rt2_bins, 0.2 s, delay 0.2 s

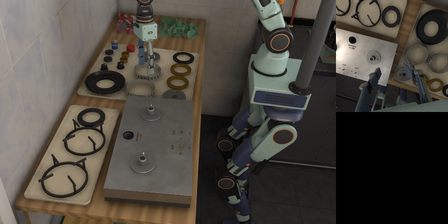R 529 145 1036, -5 6 -100, 56 -83 -8, 77. Base. Camera 302 1352 1785, 8 -78 -62, -99 -14 5

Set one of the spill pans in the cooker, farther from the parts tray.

0 157 107 104 130 130 150 139 128 128 128
